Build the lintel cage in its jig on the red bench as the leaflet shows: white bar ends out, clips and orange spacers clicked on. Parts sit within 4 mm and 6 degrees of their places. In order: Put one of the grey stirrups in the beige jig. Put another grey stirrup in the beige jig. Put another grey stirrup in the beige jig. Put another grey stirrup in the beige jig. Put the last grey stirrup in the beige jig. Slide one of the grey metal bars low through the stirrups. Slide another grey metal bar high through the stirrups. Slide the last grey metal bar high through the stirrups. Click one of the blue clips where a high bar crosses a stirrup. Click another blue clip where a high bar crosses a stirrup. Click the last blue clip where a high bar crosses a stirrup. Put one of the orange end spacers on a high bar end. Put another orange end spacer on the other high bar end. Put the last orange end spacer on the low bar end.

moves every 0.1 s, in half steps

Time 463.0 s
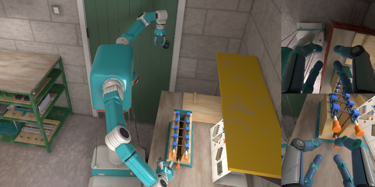C539 R539788454530543585577541452036t500475623i525500623m500525623r476500623e475728448 L535719670500600500571500570034t500523623i524500623m500476623r476500624e508698729

hold
hold
hold
hold
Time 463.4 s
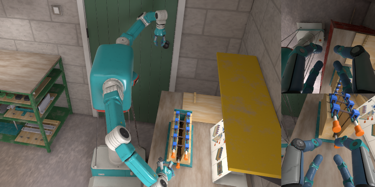C539 R539788454530543585577541452036t500475623i525500623m500525623r476500623e476728448 L535719670500600500571500570034t500523623i524500623m500476623r476500624e508698729

done
